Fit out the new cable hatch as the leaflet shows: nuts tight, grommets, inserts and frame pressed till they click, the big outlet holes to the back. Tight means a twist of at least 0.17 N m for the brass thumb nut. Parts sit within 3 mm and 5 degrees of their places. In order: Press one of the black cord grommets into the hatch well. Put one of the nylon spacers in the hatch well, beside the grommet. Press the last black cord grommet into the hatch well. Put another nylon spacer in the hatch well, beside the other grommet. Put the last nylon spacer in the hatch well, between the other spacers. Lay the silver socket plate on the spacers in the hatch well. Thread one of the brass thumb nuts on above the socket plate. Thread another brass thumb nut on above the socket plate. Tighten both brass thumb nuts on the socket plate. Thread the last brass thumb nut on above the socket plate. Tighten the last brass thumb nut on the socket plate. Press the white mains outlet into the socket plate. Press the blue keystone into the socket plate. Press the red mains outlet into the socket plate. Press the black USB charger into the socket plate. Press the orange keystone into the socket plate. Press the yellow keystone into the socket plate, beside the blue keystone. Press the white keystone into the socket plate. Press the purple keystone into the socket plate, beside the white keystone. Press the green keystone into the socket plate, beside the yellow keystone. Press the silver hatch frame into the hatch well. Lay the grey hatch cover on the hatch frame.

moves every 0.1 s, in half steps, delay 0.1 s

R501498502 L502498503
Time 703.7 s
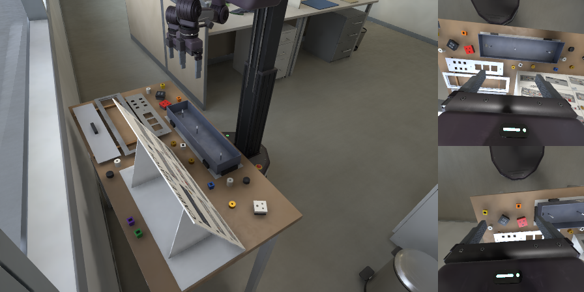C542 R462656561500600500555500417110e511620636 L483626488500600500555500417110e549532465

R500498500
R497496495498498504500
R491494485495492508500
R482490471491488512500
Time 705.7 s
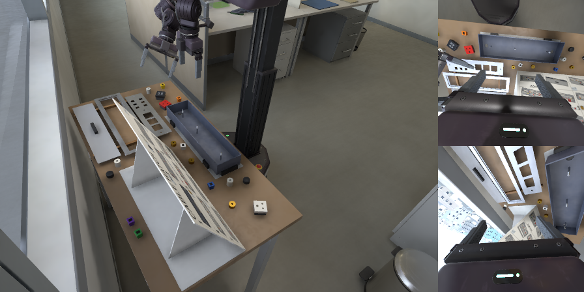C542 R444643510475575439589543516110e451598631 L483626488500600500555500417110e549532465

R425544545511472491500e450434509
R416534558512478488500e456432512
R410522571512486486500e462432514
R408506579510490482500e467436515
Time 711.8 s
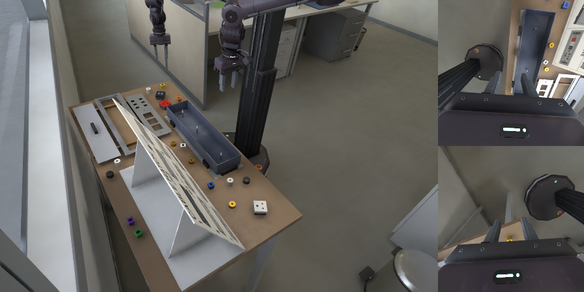C542 R432681620503599488597500524044e447557677 L520641484500600500417500444044e585542463

B526520515
B532524518
B537528521
B541532524
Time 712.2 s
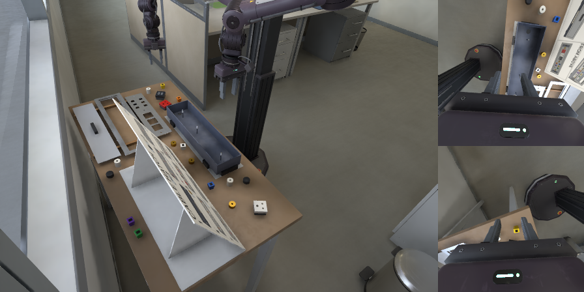C542 R425681598504599489596500529044e436558652 L520642466500600500420500440044e586542447

B545535526
B548537527
B549538529
B550539529
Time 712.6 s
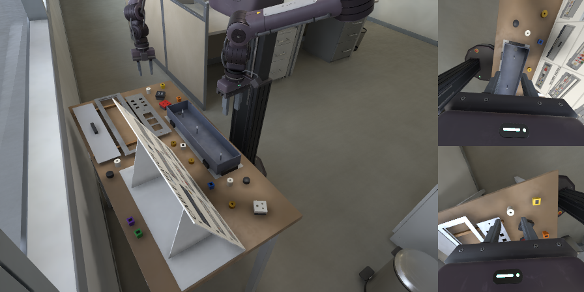C542 R418681568505599489593500535044e427557626 L523642444500600500425500434044e589542431

B551540529
B550539529
B548537528
B546535526
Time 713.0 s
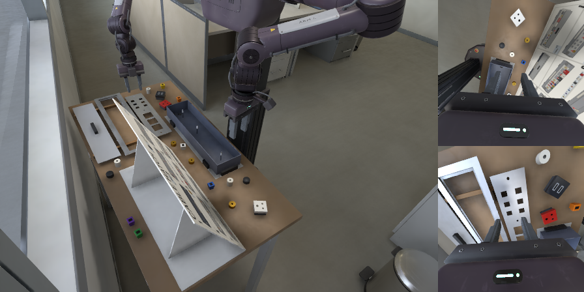C542 R412681524506599490589500545044e414557579 L529642411500600500432500427044e597542403

B543533525
B538530522
B533525519
B528521516
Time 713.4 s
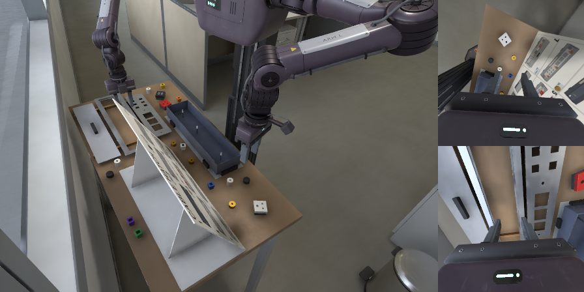C542 R411681495506599490586500551044e409557555 L534642390500600500437500423044e602542389

B522517513
B515512509
B509506505
hold
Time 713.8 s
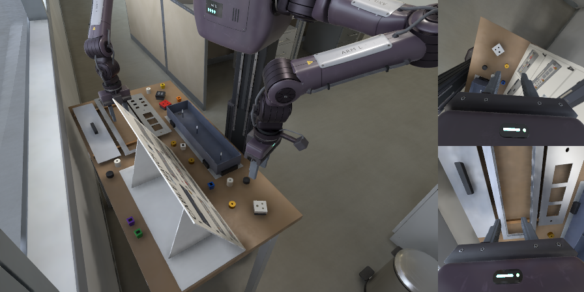C542 R411681477507599491584500554044e407557537 L539642377500600500440500420044e607542380

hold
hold
hold
hold
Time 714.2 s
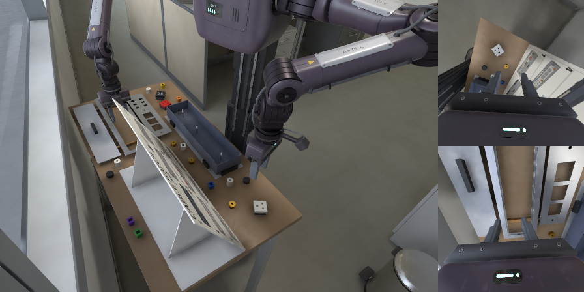C542 R411681477507599490584500554044e406557536 L539642377500600500440500420044e607542379

hold
hold
hold
hold
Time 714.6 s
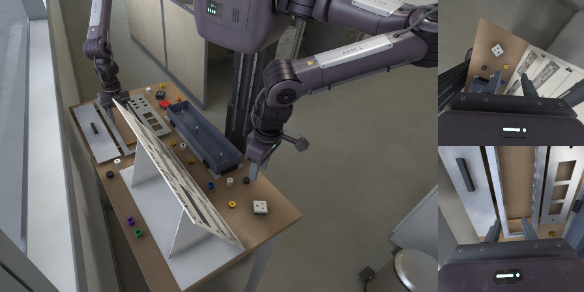C542 R411681477507599490584500554044e406557536 L539642377500600500440500420044e606542379

hold
R497502490
R493508476
R485514455
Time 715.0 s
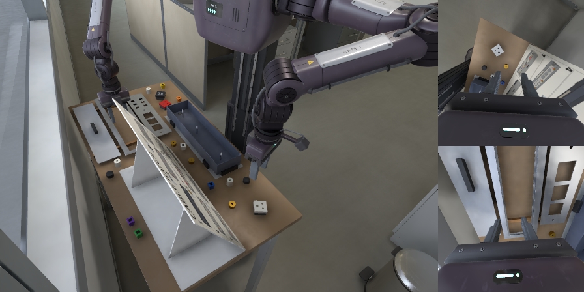C542 R410681476507599490584500554044e406558535 L539642377500600500440500420044e606542379

R477520435
R472526414
R470532404500498500500
R479530399
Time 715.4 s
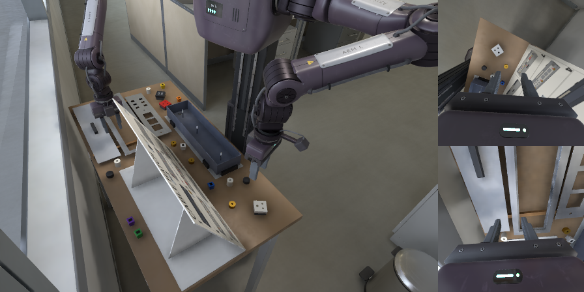C542 R405686462507599490584499554044e404564522 L539642377500600500440500420044e606542379

R492526397e510534396
R509520399499500503500e517532396
R521516403499498503500e525530406
R531512423
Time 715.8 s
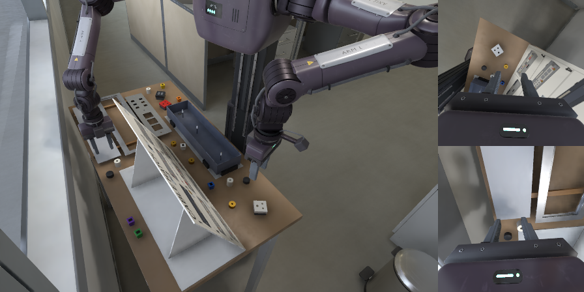C542 R403692439507599490583499555044e406572500 L539642377500600500440500420044e607542379

R531508439
R524504458
R515502475
R508500490
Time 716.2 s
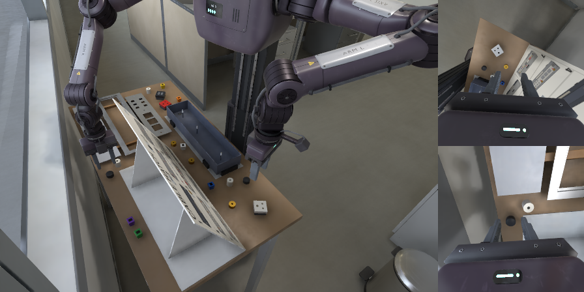C542 R409695424507599491583500556044e411576487 L539642377500600500440500420044e607542379

hold
R499498503
hold
hold
hold
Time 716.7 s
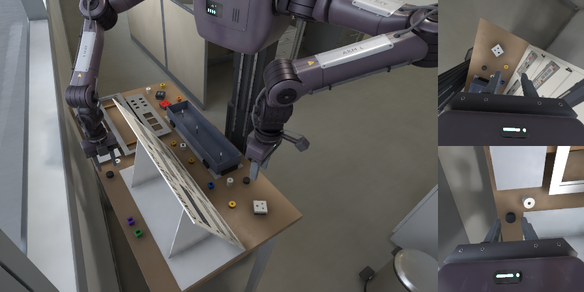C542 R410695423507599490583500556044e411577486 L539642377500600500440500420044e607542379

R499498503
R498498504
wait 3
R504500500
R505502497
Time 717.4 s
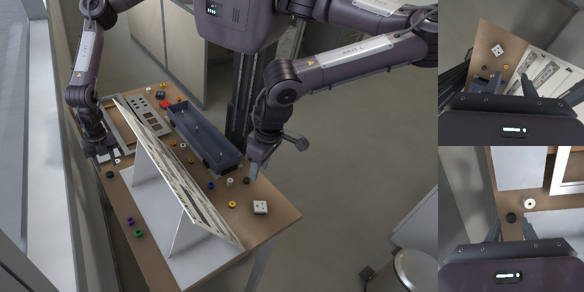C542 R410695423507599490583500556044e411577486 L539642377500600500440500420044e607542379

R507512491
R507522491
R507528496
R503530501
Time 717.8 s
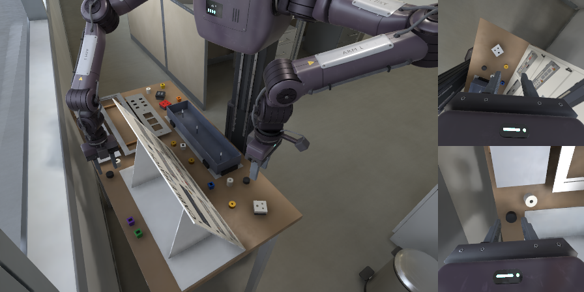C542 R411698421507599490583500556044e413579484 L539642377500600500440500420044e607542379

R501524502
R500516504
R499506503
hold
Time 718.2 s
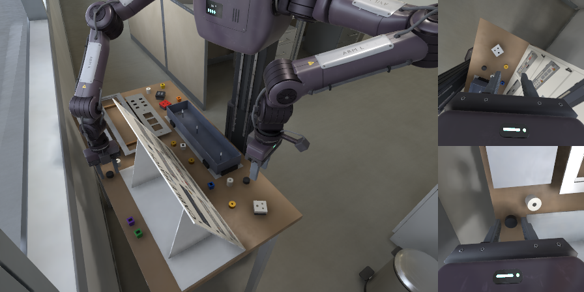C542 R411703421507599491583500556044e417582481 L539642377500600500440500420044e607542379

R501498502
hold
R499498503500500500460
R499498503500500500460
R501498502500500500460
hold
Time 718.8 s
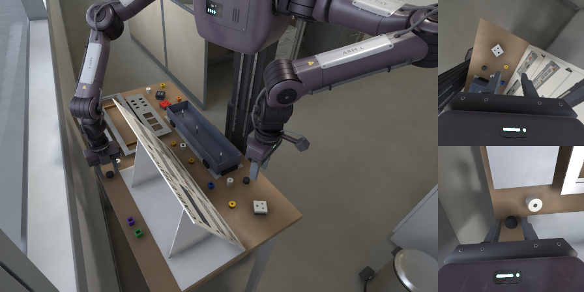C542 R411704421507599491583500556044e417582481 L539642377500600500440500420044e607542379

R502498503498500501461
R500498504
R499496503500500500500
R499484503
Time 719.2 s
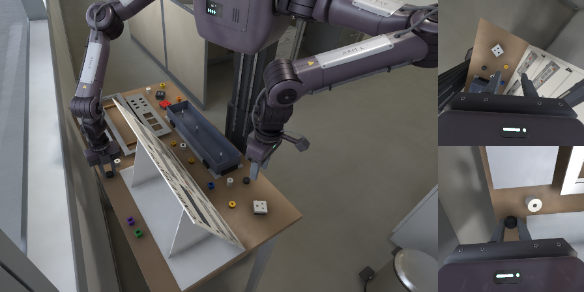C542 R411703421506599490583500556026e417582481 L539642377500600500440500420044e607542379

R500466504
R492438519
R486418534e455444546
R477424558
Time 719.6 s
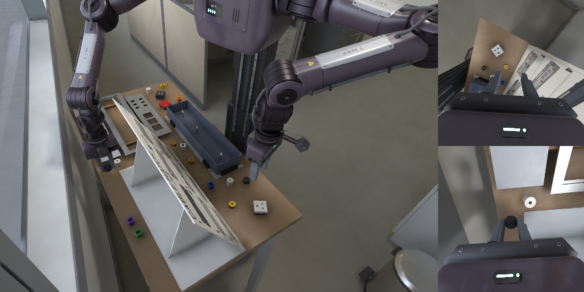C542 R410693423506599490583501556026e412578486 L539642376500600500440500420044e607542379

R475444583
R479472608
R489490626
R516500635
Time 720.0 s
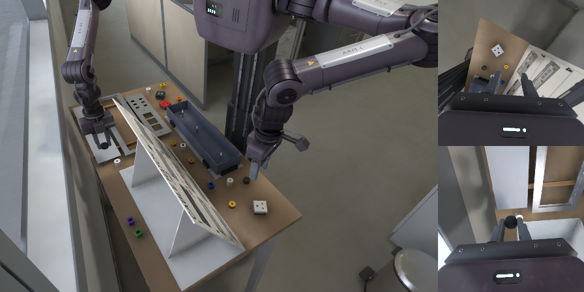C542 R405683442506599490583501556026e404567504 L539642377500600500440500420044e607542379

R539500631
R563500621
R583500611e513474576
R594500602
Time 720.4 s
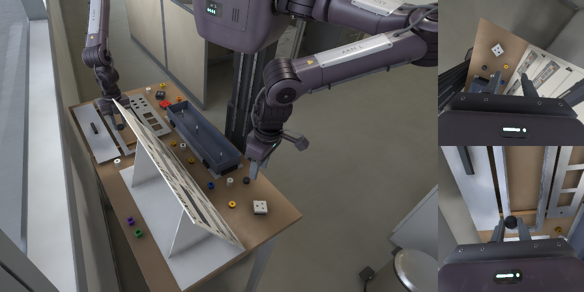C542 R415683470506599490583500556026e405562528 L539642377500600500440500420044e607542379

R598500597
R600500596
R600500596
R600500596
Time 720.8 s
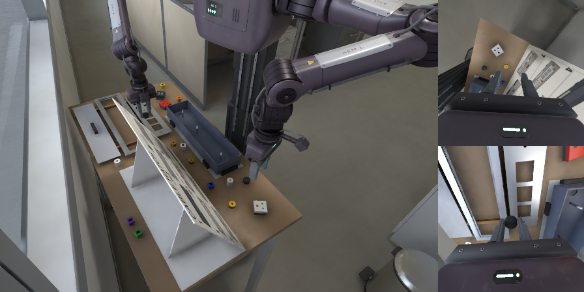C542 R437684492506599490583500556026e409557542 L539642377500600500440500420044e606542379

R600500596
R590500588
R581500580
R563500562
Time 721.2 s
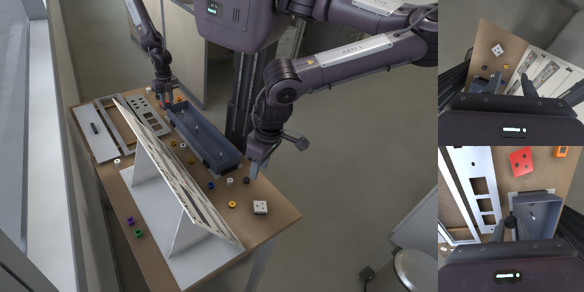C542 R457684512506599491583500556026e413556550 L539642377500600500440500420044e606542379

R547502544e509512511
R528512527e507520503
R515526517
R505538504
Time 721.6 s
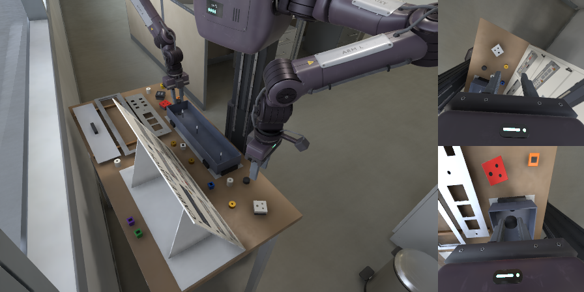C542 R466686521506599490583500556026e415559551 L539642377500600500440500420044e606542378

R504544502
R501538502
R501524502
R501512502
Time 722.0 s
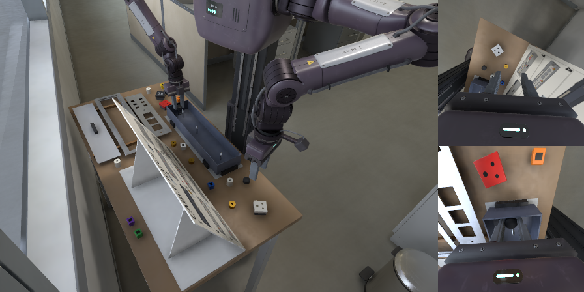C542 R466695521506599490583500556026e415568547 L539642377500600500440500420044e606542379

hold
hold
hold
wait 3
R505506501
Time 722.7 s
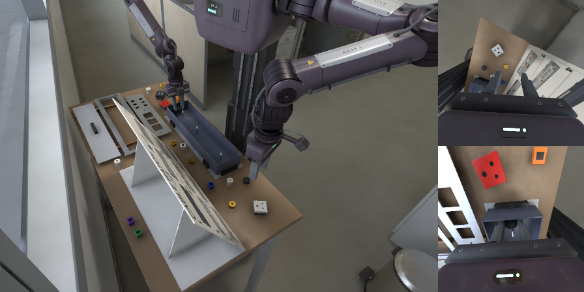C542 R466695521506599490583500556026e415568547 L539642377500600500440500420044e606542379

R508514502
R505518501
R503516501
R501516502
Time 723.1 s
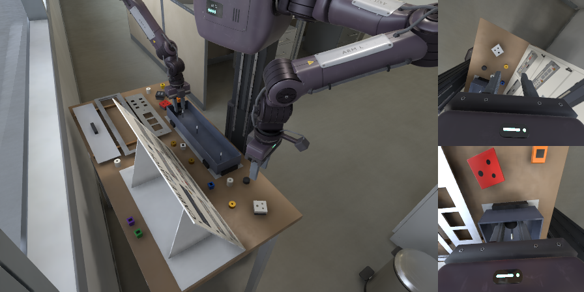C542 R467698521506599490583500556026e415571546 L539642377500600500440500420044e606542379

R501516502
R501512502
R502510503
R501506502
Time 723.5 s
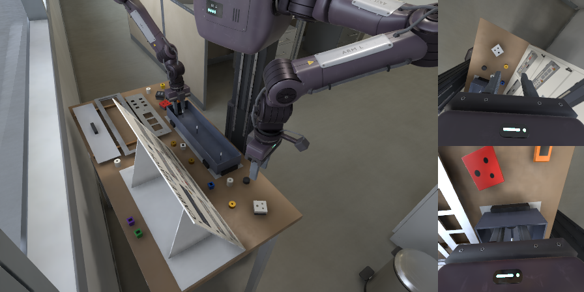C542 R467701521506599490583500556026e415573544 L539642377500600500440500420044e606542379

hold
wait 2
R500508500
R500516500
R501522502
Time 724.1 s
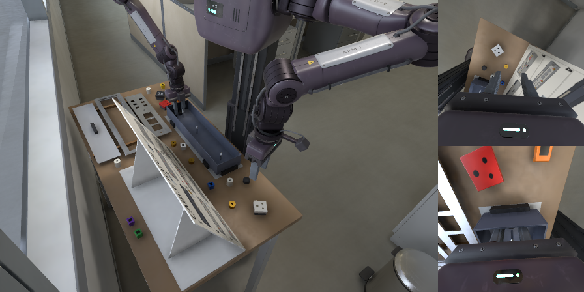C542 R467702521506599490583500556026e415574544 L539642377500600500440500420044e606542379

R501526502
hold
hold
hold
R501516502
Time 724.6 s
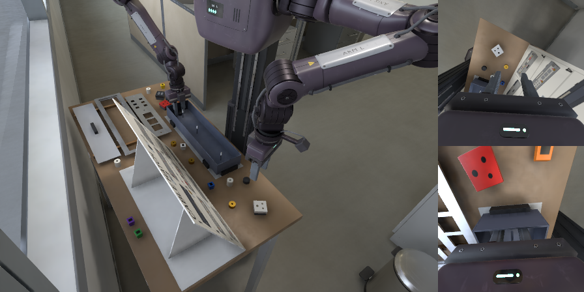C542 R467703521506599490583500555026e416575544 L539642377500600500440500420044e606542378

R501510502
R501504502
R501496502
hold
hold
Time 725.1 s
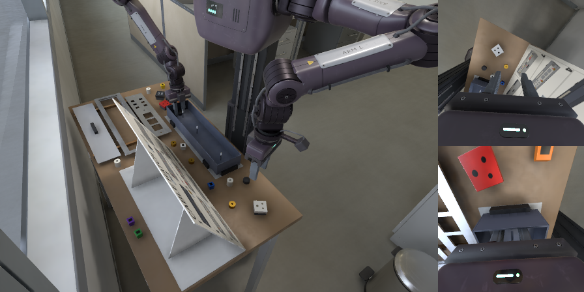C542 R467703521506599490583500555026e416575544 L539642377500600500440500420044e606543379

hold
R503494501500498500516
hold
hold
hold
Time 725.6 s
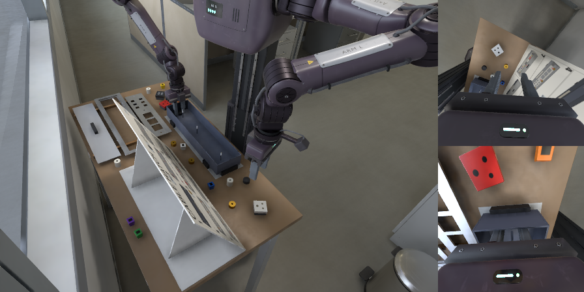C542 R467703521506599490583500556027e416575544 L539642377500600500440500420044e606542379

hold
hold
R499498503
R499486503
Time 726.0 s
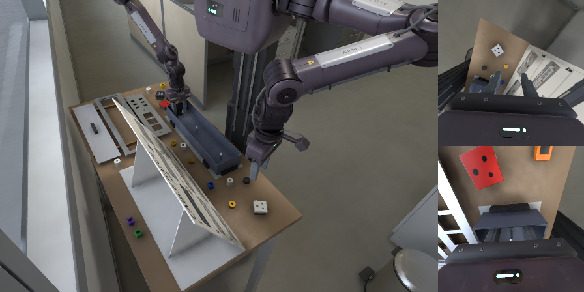C542 R468702521506599490583500556042e416574544 L539642377500600500440500420044e606542379

R501468502
R499442498
R494424494
R482436483
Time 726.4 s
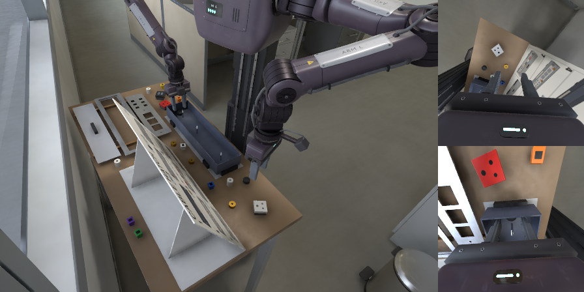C542 R467692520506599491583500556042e415568547 L539642377500600500440500420044e606542379

R465458470
R443480448
R425494433
R410500421
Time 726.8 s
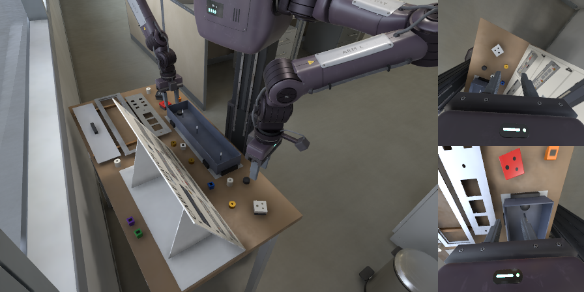C542 R457684511506599490583500556042e414557551 L539642377500600500440500420044e606542379

R401500413
R400500408
R400500408e479520457
R401500406500502500500e476524444
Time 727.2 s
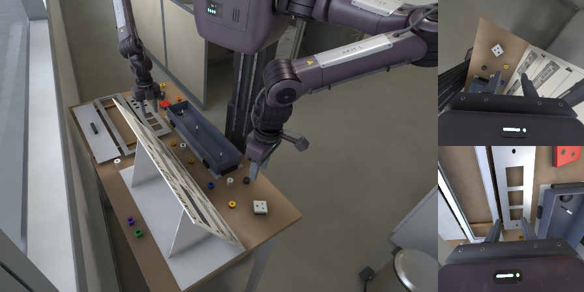C542 R433685489506599490583500556042e410559544 L539642377500600500440500420044e606542379

R403498402e477526439
R415498395
R430500388
R453508379
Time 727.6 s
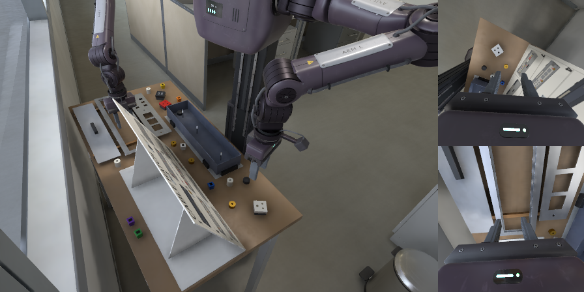C542 R415685469507599490583500555042e407564534 L539642377500600500440500420044e606542379

R478518378
R500530395
R514538419e512538411
R516532449
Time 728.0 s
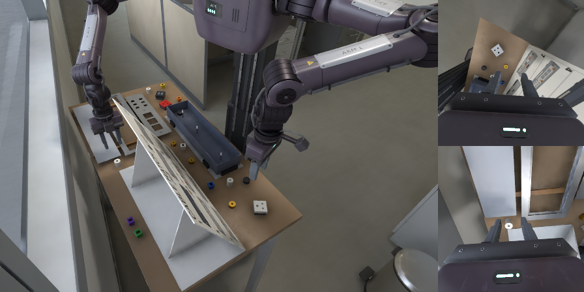C542 R411691442507599491583500556042e407576508 L539642377500600500440500420044e606542379

R510522470
R505512490
hold
hold
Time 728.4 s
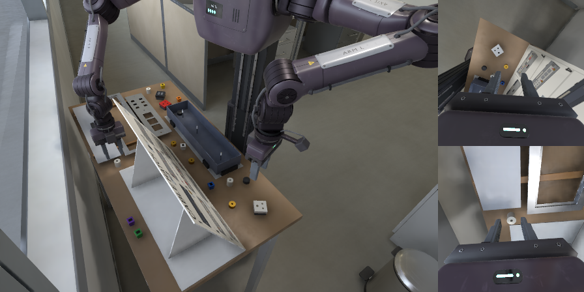C542 R413694438506599490583500555042e408578503 L539642377500600500440500420044e607542379

hold
R503500498
R508502493
R508512490
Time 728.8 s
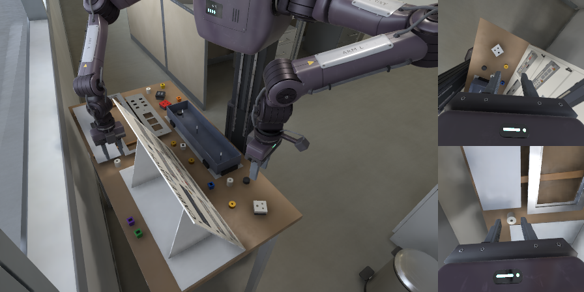C542 R413695437506599490583500555042e408578503 L539642377500600500440500420044e607542379

R508522490
R506530494
R503530498
R501524502
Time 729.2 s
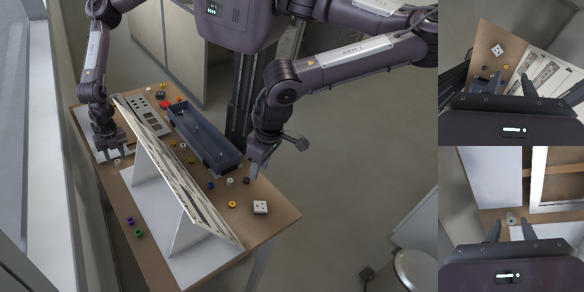C542 R414701435506599490583500555042e411582499 L539642377500600500440500420044e607542379

R502516503
R500508504
hold
hold
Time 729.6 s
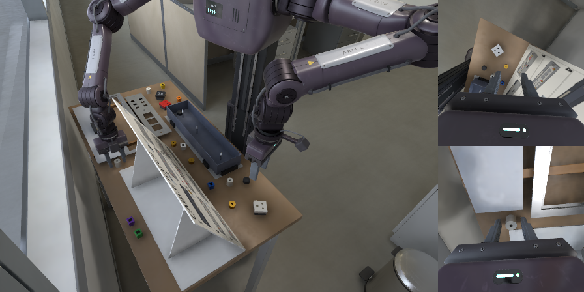C542 R415703435506599490583500556042e412584498 L539642377500600500440500420044e607542379

hold
R501498502500500500460
R501498502500500500460
R501498502500500500460
hold
R501498502500500500460
hold
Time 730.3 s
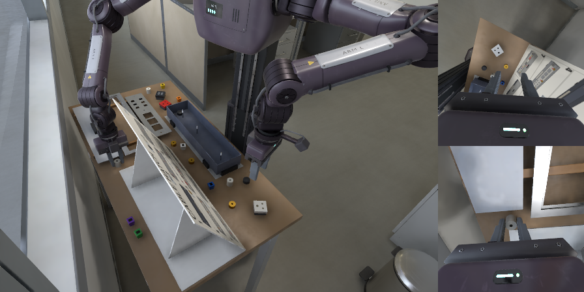C542 R415703435506599490583500556023e412584498 L539642377500600500440500420044e607542379

hold
hold
R499490503
R499474503
R495448510
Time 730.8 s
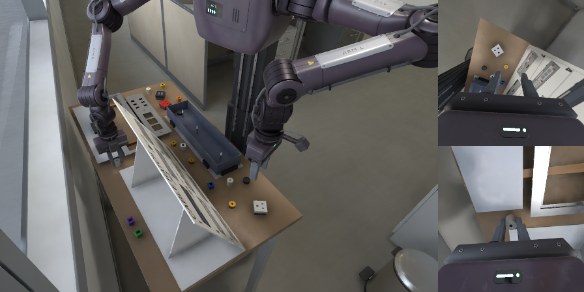C542 R415702435506599491583500556023e412583498 L539642377500600500440500420044e607542379

R489418525
R483410550
R482426579e476444577
R495454604e488450589
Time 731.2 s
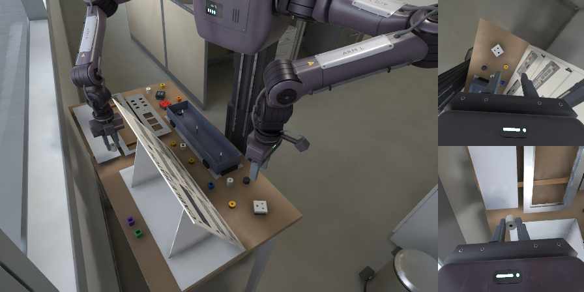C542 R411683445506599490583501556023e405571514 L539642377500600500440500420044e607542379

R519480624e502458599
R548496630e511464596
R575498621
R597498607
